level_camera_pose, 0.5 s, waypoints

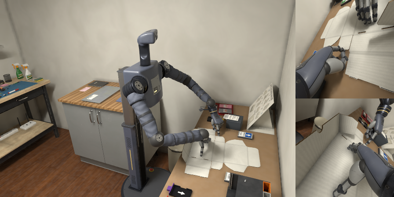R 318 986 1272, 2 100 1, 33 -2 94, 96, tips 14 -29 113, 21 120 115, 3 123 113, -13 122 111, -28 118 92. L 469 980 1486, -1 100 1, -33 -1 95, 0, tips 33 -78 95, 28 -110 122, 5 -40 64, -9 -38 58, -22 -37 55. Base. Camera 1789, -3 41 91, 100 7 0
R579746568502600501533498594096t500500500i500500500m500500500r500500500l500500500 L617745622499600501467499595000t500500500i500500500m500500500r500500500l500500500 B500500500

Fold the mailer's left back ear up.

R578751568500600500533500594096t501507504i500498501m501496503l500501499 L616742618505598483469518593000t500499500i504495497l500500501
